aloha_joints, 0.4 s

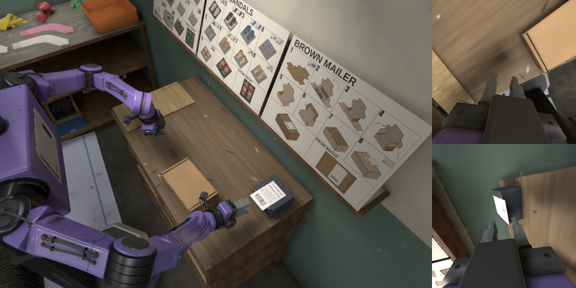R joints 99 47 34 95 -42 44 43, 650 -287 927, 91 15 -38, -37 -7 -93, 34. L joints 59 36 112 113 -79 -125 79, 464 103 982, 17 4 -99, -53 -84 -12, 30. Torso joints 836. Base. Camera 375 -688 1884, 24 57 -78, 92 -40 -1
[1.025, 0.632, 1.958, 1.973, -1.370, -2.175, 1.374, 0.32, 1.731, 0.815, 0.586, 1.657, -0.728, 0.775, 0.750, 0.36, 0.836, 0.000, 0.000, 0.000]

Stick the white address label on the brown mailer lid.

[1.026, 0.633, 1.957, 1.977, -1.368, -2.176, 1.377, 0.32, 1.575, 0.668, 0.675, 1.377, -0.779, 0.725, 0.907, 0.28, 0.836, 0.000, 0.000, 0.000]
